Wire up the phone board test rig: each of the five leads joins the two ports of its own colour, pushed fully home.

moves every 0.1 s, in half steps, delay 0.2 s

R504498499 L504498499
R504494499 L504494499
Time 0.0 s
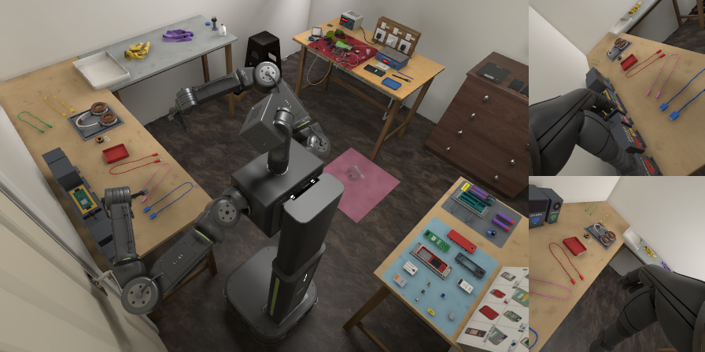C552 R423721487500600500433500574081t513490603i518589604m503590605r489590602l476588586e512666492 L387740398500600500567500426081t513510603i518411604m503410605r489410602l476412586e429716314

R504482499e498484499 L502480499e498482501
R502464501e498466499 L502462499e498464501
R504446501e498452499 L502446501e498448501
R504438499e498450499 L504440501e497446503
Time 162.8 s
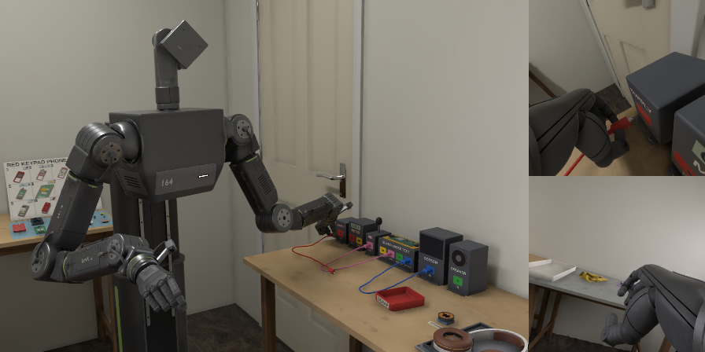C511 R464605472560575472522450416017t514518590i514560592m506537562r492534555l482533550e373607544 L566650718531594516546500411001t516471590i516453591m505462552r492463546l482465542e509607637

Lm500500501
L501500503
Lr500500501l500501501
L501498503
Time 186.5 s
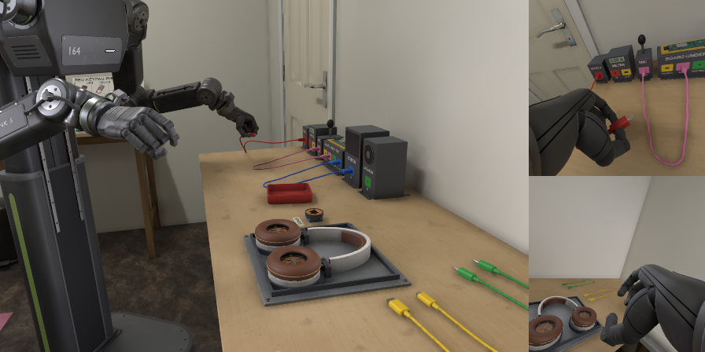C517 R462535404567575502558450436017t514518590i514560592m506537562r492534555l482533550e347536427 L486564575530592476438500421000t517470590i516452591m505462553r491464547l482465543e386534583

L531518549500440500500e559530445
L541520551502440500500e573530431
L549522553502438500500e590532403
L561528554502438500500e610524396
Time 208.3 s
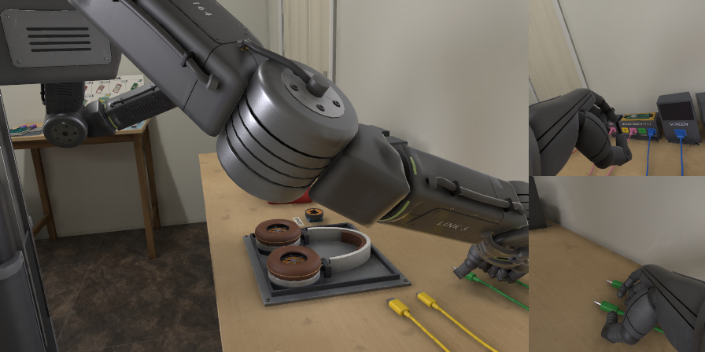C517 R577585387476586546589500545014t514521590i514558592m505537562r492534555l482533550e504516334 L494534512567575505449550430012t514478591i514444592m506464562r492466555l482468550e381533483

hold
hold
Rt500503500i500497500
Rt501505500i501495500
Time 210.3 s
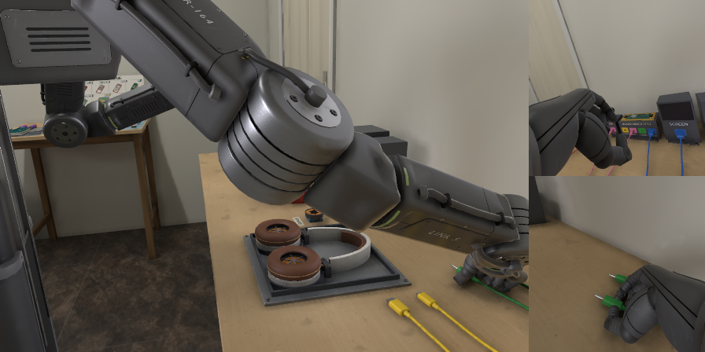C517 R577586387476586546589500545001t515528590i516546591m506537556r492534550l482533546e504517336 L494534512567575505449550430012t514478591i514444592m506464562r492466555l482468550e381533483

R500498500i501495498m500500498r500500498
R500488500m500501498r500501498l500501498
R497474499
R492452498t501505498
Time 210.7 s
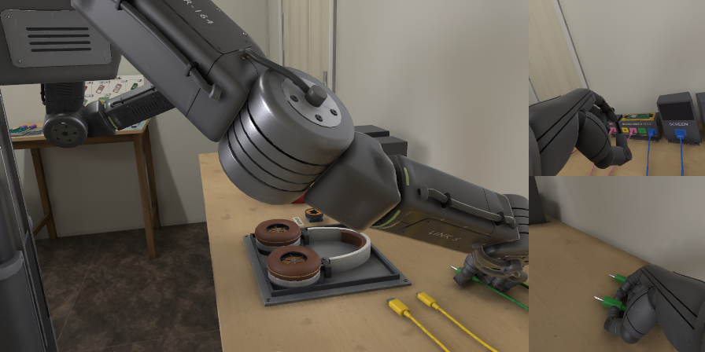C517 R577585387476586546589500545002t515528590i516547592m506537553r492534548l482534543e504517336 L494534512567575505449550430012t514478591i514444592m506464562r492466555l482468550e381533483

R483436496r499501499
R470420493502500499500t501506498i501494497l500501500e489454419
R453414489t501507497i501493496r500501499e484444411
R439416489t501508497r500501500
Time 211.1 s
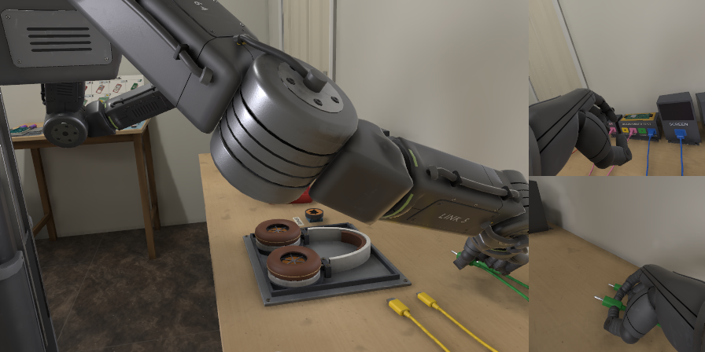C517 R574574387477586545589500545002t515528590i516547592m506538553r491535547l482535543e502512325 L494534512567574505449550430012t514478591i514444592m506464562r492466555l482468550e381533483

R429426488t501508496i502492495
R429444488t501509496i502491495
R439462489i502491494
R458478493t501510495i500490494
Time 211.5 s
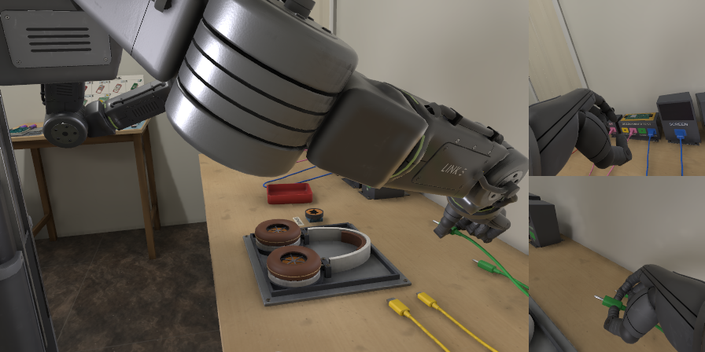C517 R562562384478586546589499545002t515528590i518547592m506538553r492536547l482535543e498501310 L494534512567574505449550430012t514478591i514444592m506464562r492466555l482468550e381533483

Ri499490494
Rt502508496i497492495
Rt503505498i497495497
Rt503504498i499496498
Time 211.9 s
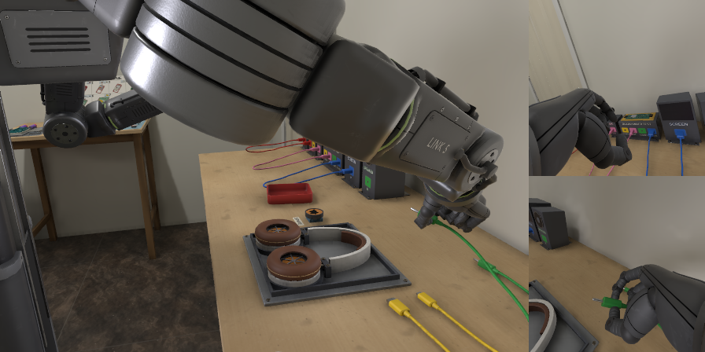C517 R559560384477586546589500545001t514528590i517546591m506538553r492536547l482535543e496497306 L494534512567575505449550430012t514478591i514444592m506464562r492466555l482468550e381533483

Ri499497498m500500501
Rr500500501l500499501
Ri500496498
Rt501505498i501495498
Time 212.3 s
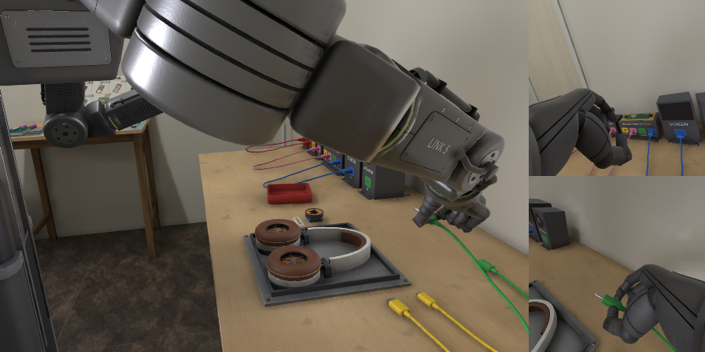C517 R559560384477586546589500545002t516527590i515547592m506538554r492536548l482535544e496497306 L494534512567574505449550430012t514478591i514444592m506464562r492466555l482468550e381533483

Rt500506497i501494497r500500499l500500499
Rm500500499 B500502500
Rt500507498 B501507499
B503514499
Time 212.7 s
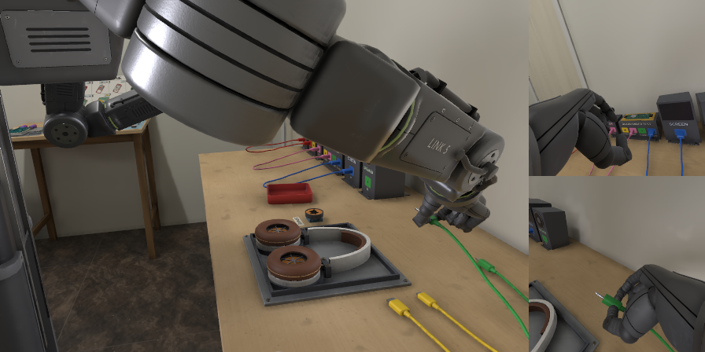C517 R559560384477586546589500545002t516528590i515547592m506538553r492536547l481535543e496497306 L494534512566575505449550430012t514478591i514444592m506464562r492466555l482468550e381533483

B504521499
B505528499
Rt501506497 B506535498
Rt501505498 B508541497
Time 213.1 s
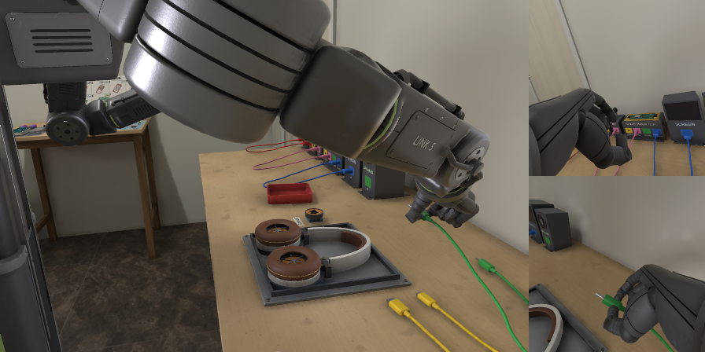C517 R557560391477586546589500545002t516528590i515547592m506538553r492536547l481535543e494497314 L492534520566575505449550430012t514478591i514444592m506464562r492466555l482468550e379533492

B509546497
Rt500505498i501495498 B510551497
B511556496
B511561496
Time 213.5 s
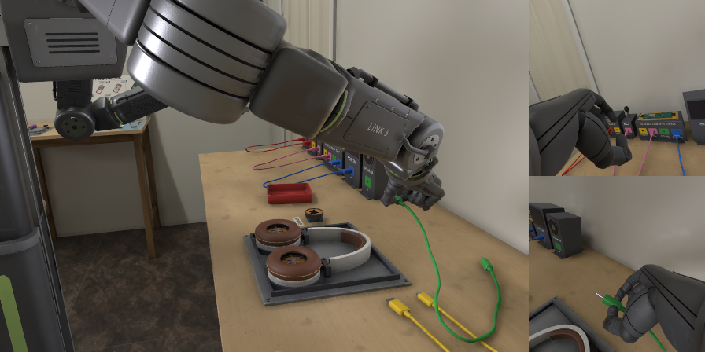C517 R552560409477586546590500544002t516528590i515547592m506538553r492536547l481535543e488497333 L489534539567575504448550431012t514478591i514444592m506464562r492466555l482468550e375533511

B512564496
B512567496
Rt500504498m500500501r500500501l501500501 B513569496
B513571496
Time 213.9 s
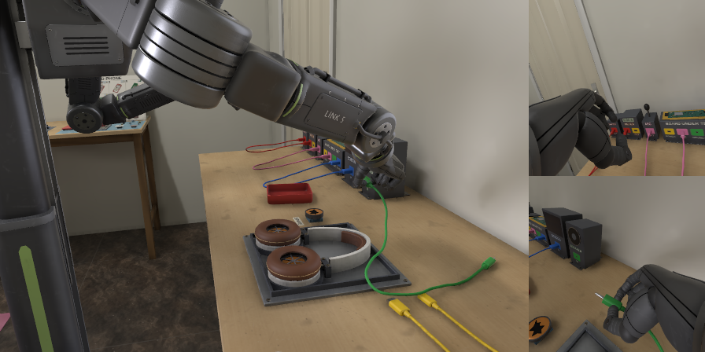C517 R544560438478586547590500543002t516528590i516547592m506538553r492536547l481535543e480497359 L483534568567575503447550431012t514478591i514444592m506464562r492466555l482468550e369533539

B514572495
Rm500500501 B514572495
B514571495
B513570496
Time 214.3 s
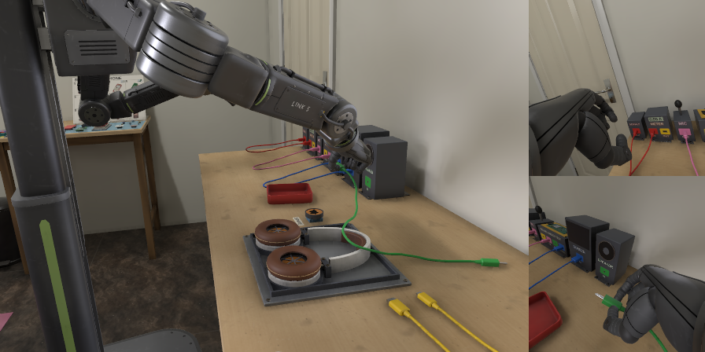C517 R537560467479586547591500542002t516528590i516547592m506538554r492536548l482535544e472497389 L477534598567575502446550432012t514478591i514444592m506464562r492466555l482468550e364533570

B512568496
B512565496
B512562496
B511558496
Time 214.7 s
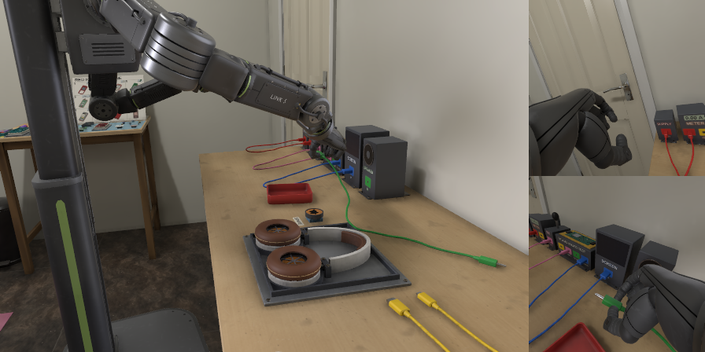C517 R531560491479586547591500541002t516528590i516547592m506538554r492536548l482535544e464497417 L473534623567574501446550433012t514478591i514444592m506464562r492466555l482468550e358533599

B510553497
B509548497
B508543497
B507537498
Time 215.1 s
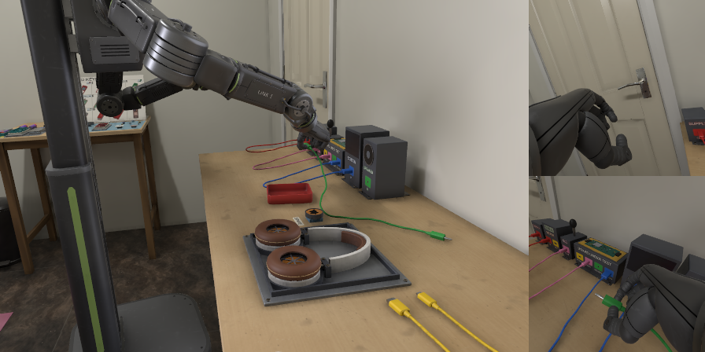C517 R526560513480586547592500540002t516528590i516547592m506538554r492536548l482535544e459497439 L470534645567574501445550433012t514478591i514444592m506464562r492466555l482468550e355533623

B506531498
B505524499
B503517499
B502510499
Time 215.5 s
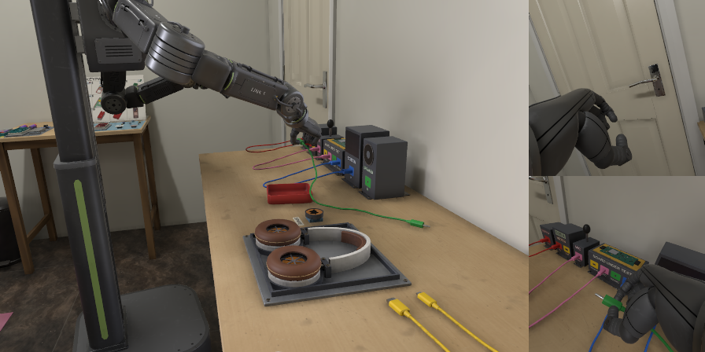C517 R523560526480586547592500539002t516528590i516547592m506538554r492536548l482535544e456497453 L468534659567574500444550434012t514478591i514444592m506464562r492466555l482468550e353533637

hold
R499500496
hold
hold
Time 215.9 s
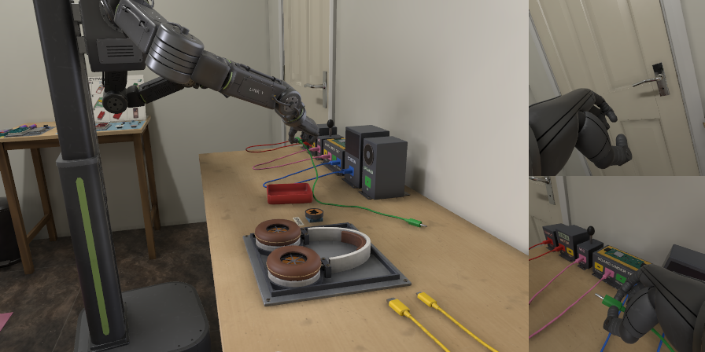C517 R523560528480586547592500539002t516528590i516547592m506538554r492536548l482535544e455497455 L467534661567574500444550434012t514478591i514444592m506464562r492466555l482468550e352533640

hold
hold
E489500
E464500
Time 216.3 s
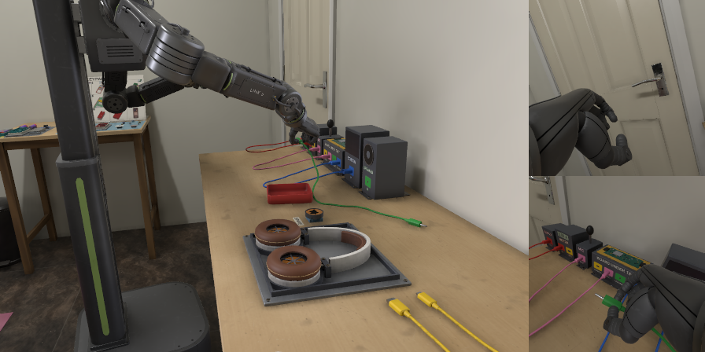C517 R523560528480586547592500539002t516528590i516547592m506538554r492536548l482535544e455497455 L467534661567575500444550434012t514478591i514444592m506464562r492466555l482468550e352533640

E430500
E397500
E376500
E369500
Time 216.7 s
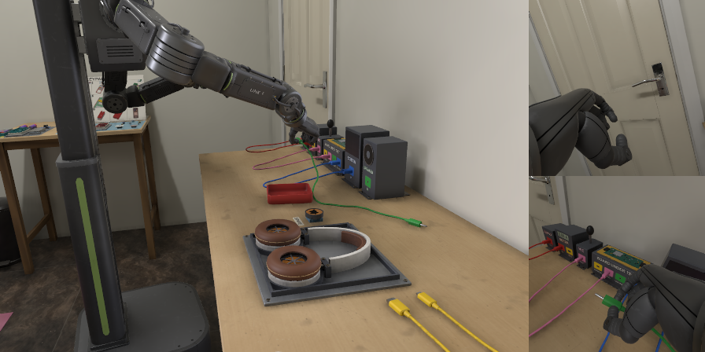C517 R523560528480586547592500539002t516528590i516547592m506538554r492536548l482535544e455497455 L467534661567575500444550434012t514478591i514444592m506464562r492466555l482468550e352533640

E379500
E403500
E439500
hold
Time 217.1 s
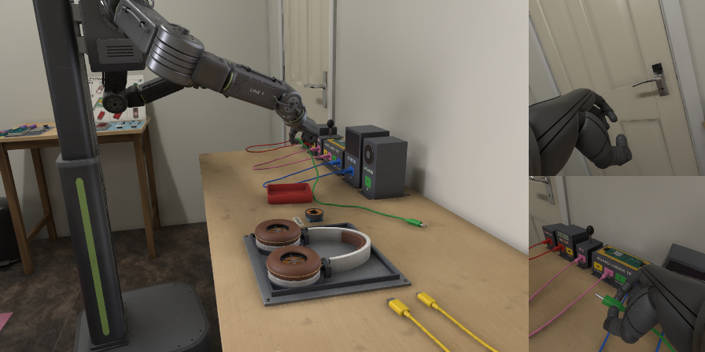C517 R523560528480586547592500539002t516528590i516547592m506538554r492536548l482535544e455497455 L467534661567575500444550434012t514478591i514444592m506464562r492466555l482468550e352533640

hold
hold
hold
hold
